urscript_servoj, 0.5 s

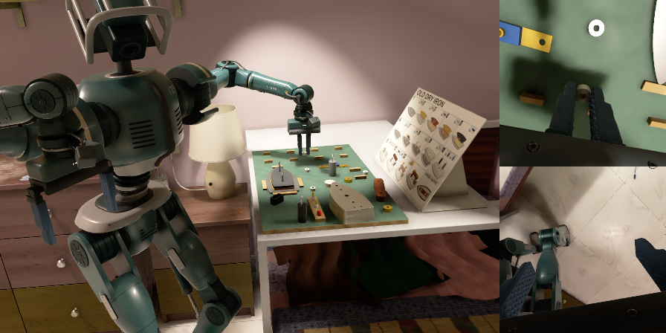R joints 10 107 11 123 -65 97 -145, 307 -370 275, 0 0 -100, 0 -100 0, 110. L joints 89 112 -101 108 -94 78 -58, 242 566 68, 0 1 -100, -81 -59 0, 16. Torso joints 387. Base. Camera 901 -714 603, -53 76 -38, 83 56 -6
servoj([0.1685, 1.8608, 0.1846, 2.1517, -1.1332, 1.6992, -2.5302]) # right
rq_move(0) # right
servoj([1.5510, 1.9591, -1.7711, 1.8799, -1.6363, 1.3587, -1.0165]) # left
rq_move(218) # left
set_torso([0.387])
set_base([0.000, 0.000, 0.0000])

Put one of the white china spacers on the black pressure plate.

servoj([0.1678, 1.8623, 0.1862, 2.1509, -1.1315, 1.6994, -2.5305]) # right
servoj([1.5624, 2.0419, -1.7023, 2.2789, -1.6588, 1.4629, -0.7036]) # left
rq_move(228) # left
